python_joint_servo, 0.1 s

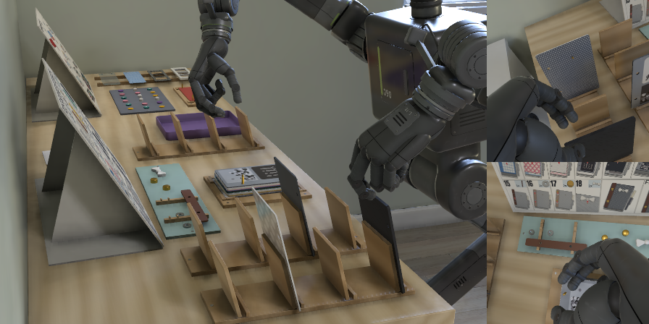R joints 137 28 -120 100 -54 49 -94, 475 9 185, -39 62 -69, 82 -12 -57, 26, tips 15 26 124, 23 67 126, 6 68 126, -10 40 66, -21 39 59. L joints 123 98 -89 103 105 -85 17, 377 467 175, -16 -34 -93, -98 -2 18, 25, tips 15 -27 125, 23 -67 126, 6 -67 125, -10 -40 66, -22 -39 60. Torso joints 191. Base. Camera 825 1295 531, -27 -90 -33, -96 29 0
right.servo_j([2.390, 0.482, -2.089, 1.747, -0.937, 0.861, -1.643])
right.gripper.move(0.026)
right.move_thumb(0.015, 0.026, 0.124)
right.move_index(0.023, 0.067, 0.126)
right.move_middle(0.006, 0.068, 0.126)
right.move_ring(-0.010, 0.040, 0.066)
right.move_little(-0.021, 0.039, 0.059)
left.servo_j([2.145, 1.715, -1.561, 1.805, 1.828, -1.481, 0.299])
left.gripper.move(0.025)
left.move_thumb(0.015, -0.027, 0.125)
left.move_index(0.023, -0.067, 0.126)
left.move_middle(0.006, -0.067, 0.125)
left.move_ring(-0.010, -0.040, 0.066)
left.move_little(-0.022, -0.039, 0.060)
torso.move(0.191)
base.move(0.000, 0.000, 0.000)

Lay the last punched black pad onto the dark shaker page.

right.servo_j([2.516, 0.472, -2.145, 1.890, -1.116, 0.648, -1.512])
right.move_index(0.023, 0.068, 0.125)
left.servo_j([2.146, 1.714, -1.559, 1.806, 1.827, -1.482, 0.302])
left.move_ring(-0.010, -0.039, 0.066)
left.move_little(-0.021, -0.039, 0.060)
